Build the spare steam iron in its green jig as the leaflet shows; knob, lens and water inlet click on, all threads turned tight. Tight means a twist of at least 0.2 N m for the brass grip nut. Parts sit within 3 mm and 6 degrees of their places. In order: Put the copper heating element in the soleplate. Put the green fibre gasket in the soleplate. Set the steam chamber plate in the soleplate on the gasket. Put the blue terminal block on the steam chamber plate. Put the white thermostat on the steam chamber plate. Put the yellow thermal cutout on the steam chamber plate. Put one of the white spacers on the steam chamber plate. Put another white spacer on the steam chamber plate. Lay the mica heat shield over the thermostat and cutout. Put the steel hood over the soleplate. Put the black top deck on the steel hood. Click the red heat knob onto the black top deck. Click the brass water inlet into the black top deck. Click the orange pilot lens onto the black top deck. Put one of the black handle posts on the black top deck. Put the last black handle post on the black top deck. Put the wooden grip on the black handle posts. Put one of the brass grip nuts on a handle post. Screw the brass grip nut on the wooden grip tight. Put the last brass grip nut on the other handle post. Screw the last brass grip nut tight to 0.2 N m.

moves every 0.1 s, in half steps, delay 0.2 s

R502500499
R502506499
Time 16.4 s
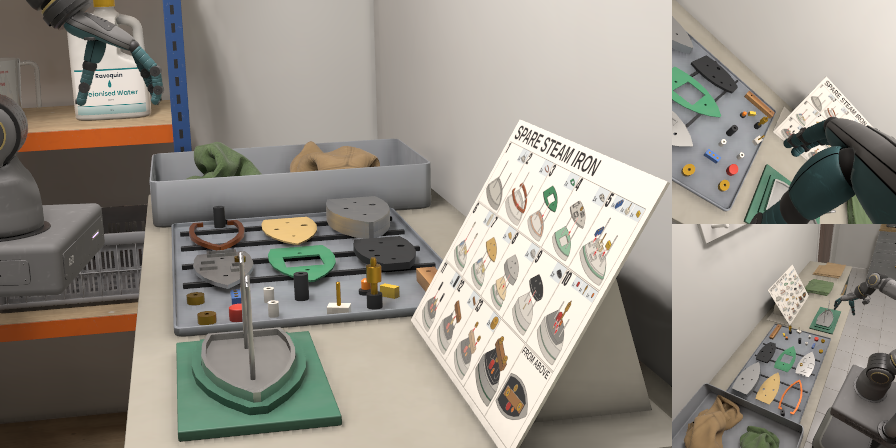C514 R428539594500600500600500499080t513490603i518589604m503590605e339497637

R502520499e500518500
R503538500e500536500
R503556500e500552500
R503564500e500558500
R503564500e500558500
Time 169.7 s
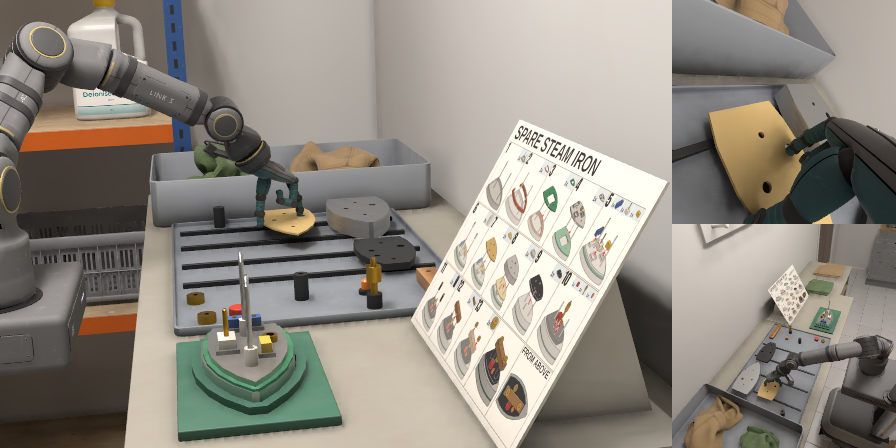C514 R472605697500600500586500551045t513500605i512578606m506538553e386527651

R495456364
R496456363
R496456363498502501500
R498456362
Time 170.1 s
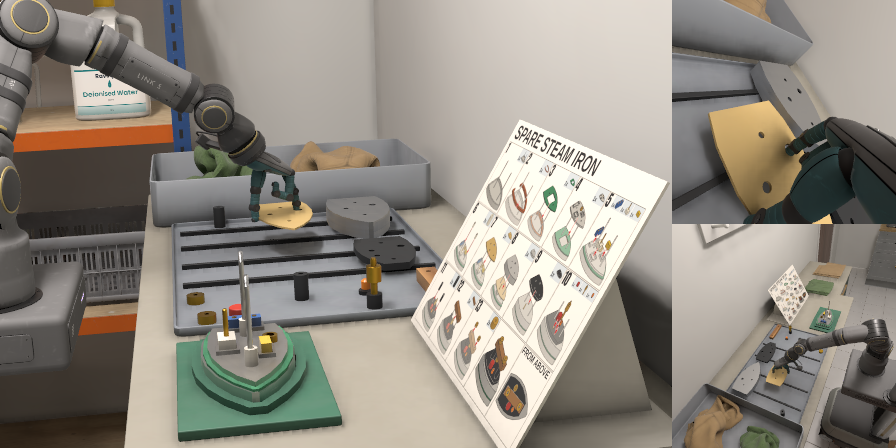C514 R472598677500600500586500551045t513500605i512578606m506538552e385515637

R496454363e486456394
R496454363
R496454363t500522499i502478499
R496458363498502501500
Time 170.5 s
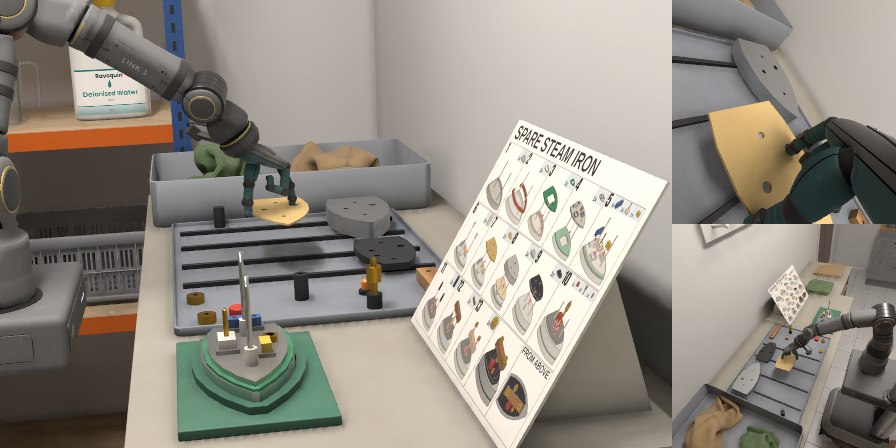C514 R471592658500600500586500550045t513500605i512578606m506538552e384509626

R496460363e492492331
R498460362e482504344
R500454360e466512376
R498452362499502498500
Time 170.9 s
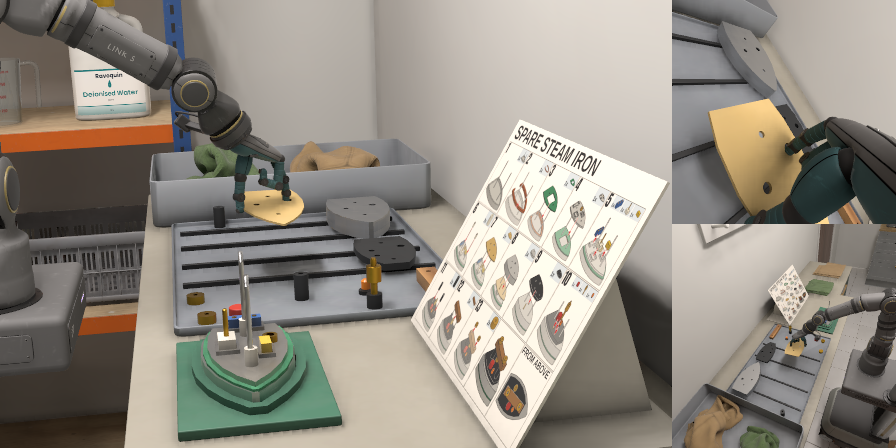C514 R470585634499600500587501550045t512500605i514578605m506538552e382505596

R498454362
R498456362
R498460362498502501500
R495464361498502501500t502522500
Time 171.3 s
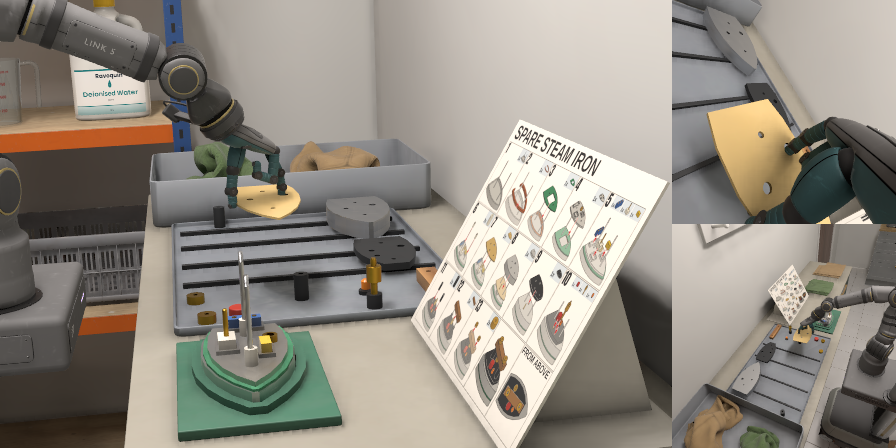C514 R470578615500600500587500549045t512500605i514578605m506538552e377507583

R497468360
R497470360e479524458
R497474360
R497480360497502500500
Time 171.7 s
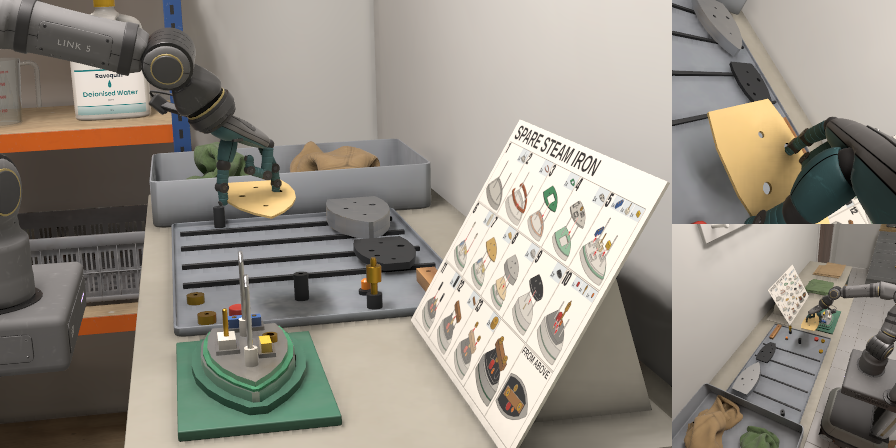C514 R469572593500600500587500549045t512500605i514578605m506538552e372511573

R496484358t503523500i500479500
R497492357
R497496357500502500500
R497502357
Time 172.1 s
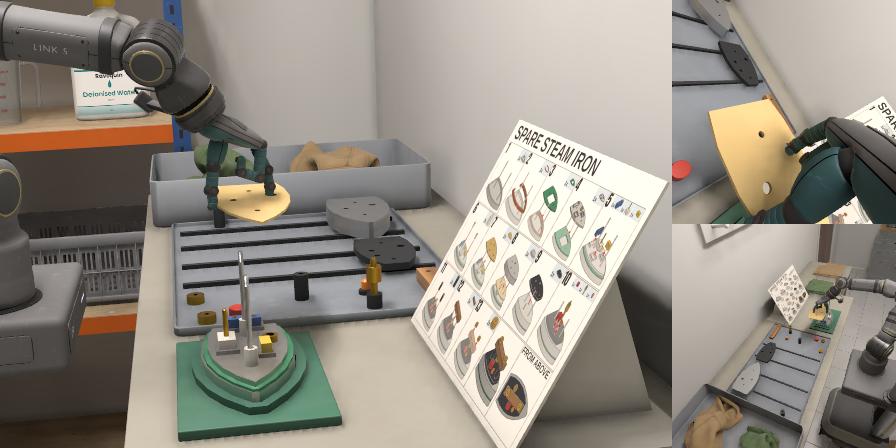C514 R468569568500600499588500548045t513500605i513578606m506538552e370517564

R495508361
R498518377498502501500
R498528400
R500534432
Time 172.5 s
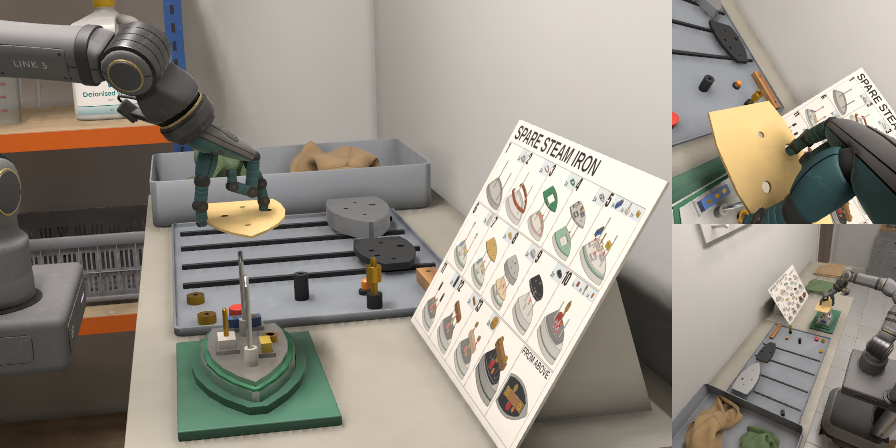C514 R468570546500600499588500547045t514501605i513578606m506538552e372523557

R501536459t500521499i501478499
R500526480
hold
hold
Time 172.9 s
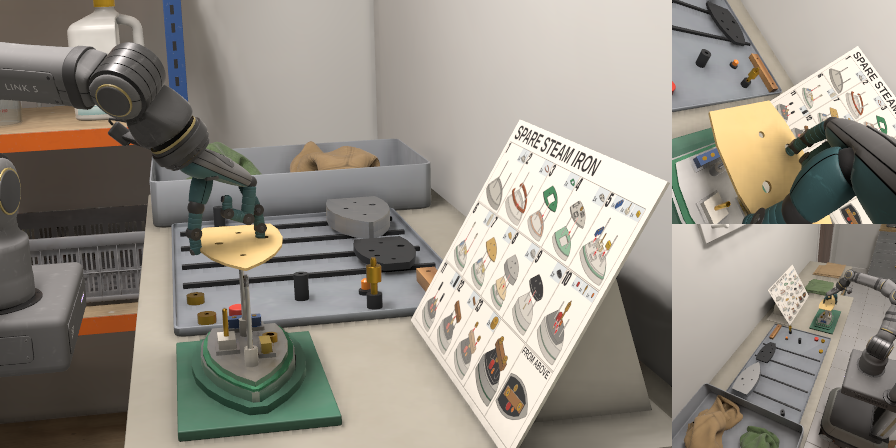C514 R468575536500600499588501547045t513500605i512577605m506538552e374527553

R501500502
hold
hold
hold
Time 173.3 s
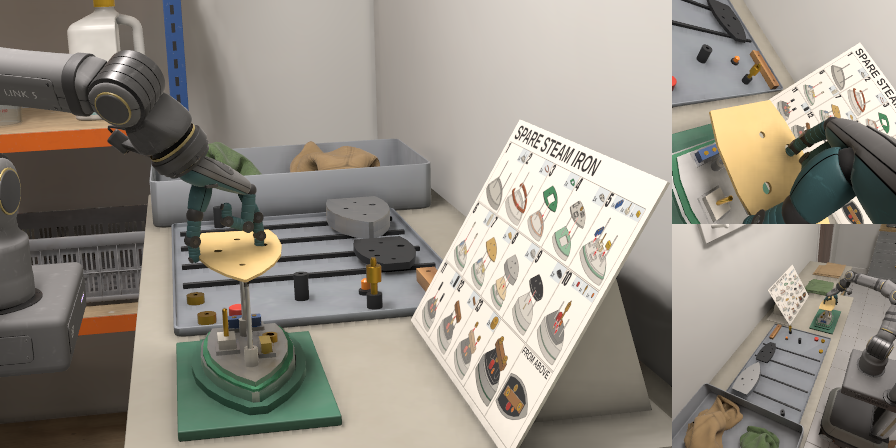C514 R467576536500600499588501547045t513500605i512577605m506538552e374527553

hold
R502500503
hold
Rt500523500i502480500
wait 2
R501500502499500498500
